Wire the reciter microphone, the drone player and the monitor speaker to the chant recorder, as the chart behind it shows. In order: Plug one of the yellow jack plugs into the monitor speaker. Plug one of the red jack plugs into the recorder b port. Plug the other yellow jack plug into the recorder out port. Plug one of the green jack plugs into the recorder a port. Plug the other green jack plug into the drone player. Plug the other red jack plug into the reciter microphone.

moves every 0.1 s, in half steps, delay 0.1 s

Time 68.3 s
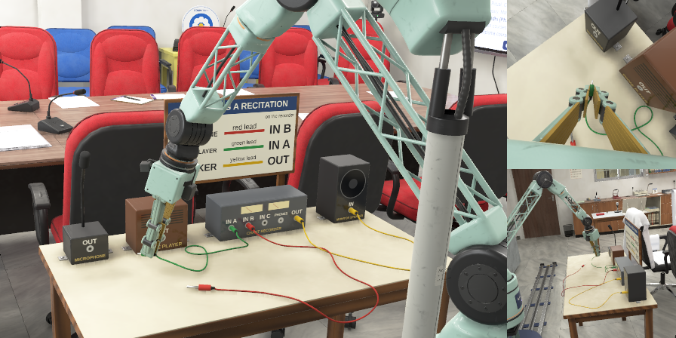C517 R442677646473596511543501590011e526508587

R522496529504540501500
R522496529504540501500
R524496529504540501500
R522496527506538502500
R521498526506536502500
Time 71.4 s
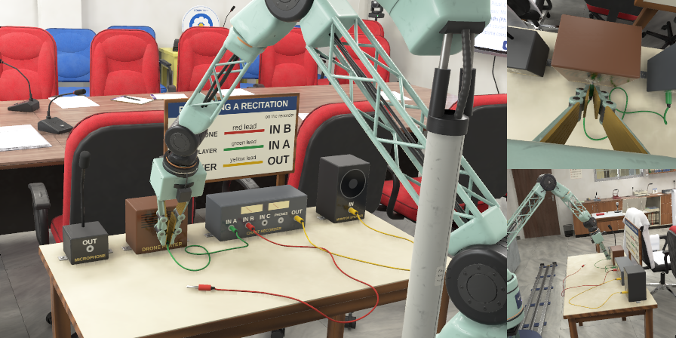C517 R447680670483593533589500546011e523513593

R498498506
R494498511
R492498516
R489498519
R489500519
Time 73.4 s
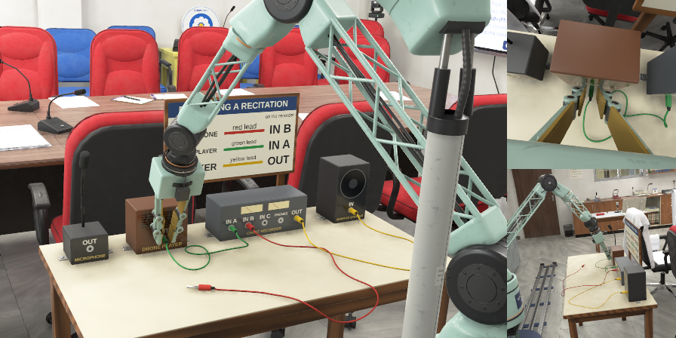C517 R446680672483593533589500545028e522514594

R503492497
R505484491
R511472481498498499500
R514466471499494497500
R521466463497486497500
R526474456493480495500
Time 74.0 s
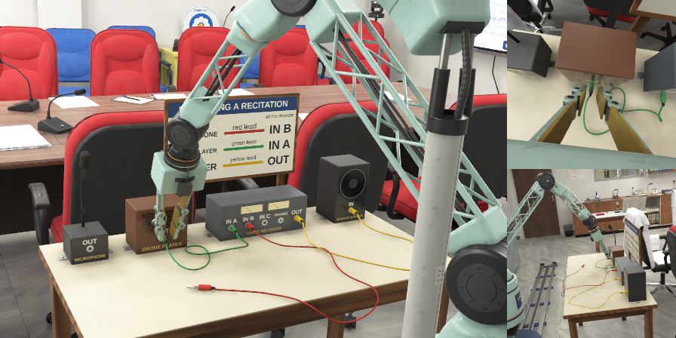C517 R449674668482593533588500548028e527508589

R533488454489472496500
R534496452489468496500
R534500452491466497500
R532500450490464499500
R534500450490464499500
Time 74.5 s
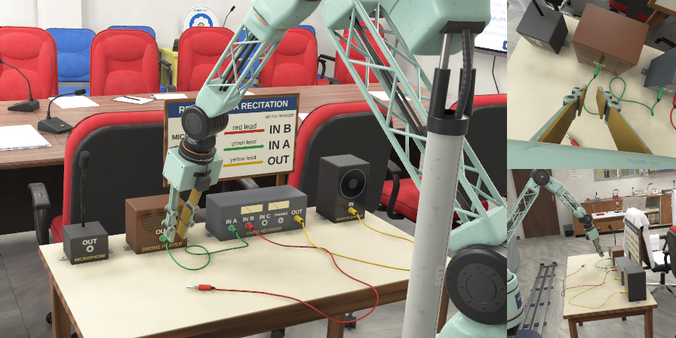C517 R457671656478595522572501569028e535501586

R534502452491466501500
R532500452493466502500
R534500452495466502500
R534500452494466504500
R534500452496468505500
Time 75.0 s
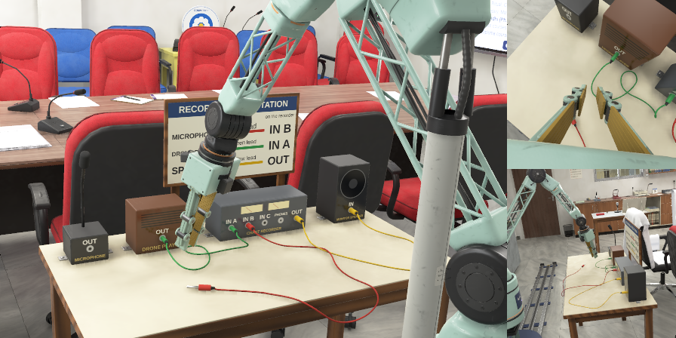C517 R465671643471595511548504588028e543496585

R534500452498468506500
R532502450501468504500
R534500452502468505500
R534502450504468506500
R533506454504470506500
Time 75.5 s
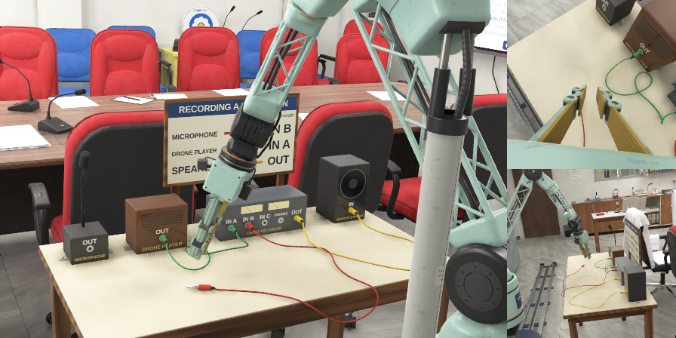C517 R475671630464593504519503598028e549492582

R530510457504472506500
R521514469503480503500
R513518481501488503500
R505518491500494500500
hold
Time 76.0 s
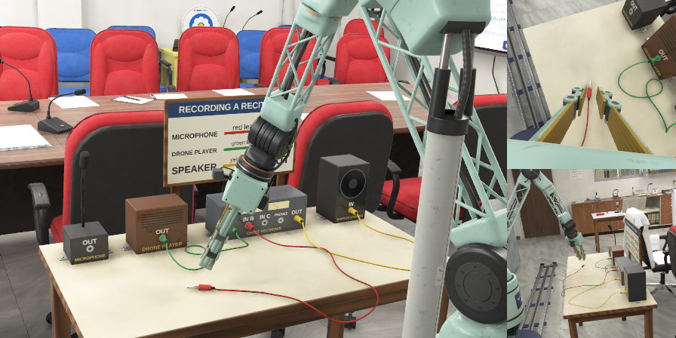C517 R479674623460592502504500600028e550491583

R501504498
hold
hold
hold
R500512500500498500500
